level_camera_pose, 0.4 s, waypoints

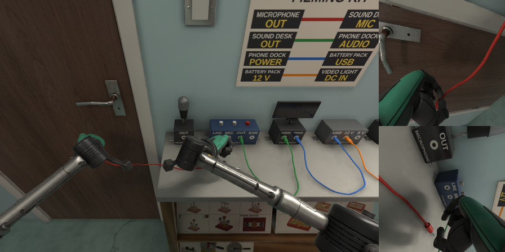R 122 459 387, 63 78 0, 9 -7 99, 6, tips 17 31 106, 18 62 108, 7 43 74, -10 40 66, -21 39 59. L -348 471 407, -63 77 4, 1 7 -100, 0, tips 17 -36 106, 19 -53 108, 6 -44 67, -10 -42 59, -22 -41 53. Base. Head 0 34. Camera 497, 0 63 78, 100 0 0
R531615347563578500509493599006t500500500i500500500m500500500r500500500l500500500 L413618352437577504501507400000t500500500i500500500m500500500r500500500l500500500 B500500500 E500500

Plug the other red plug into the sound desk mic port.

R529624346563578500508493599006t500501500i500499500 Lt500496498i501503499 E500499
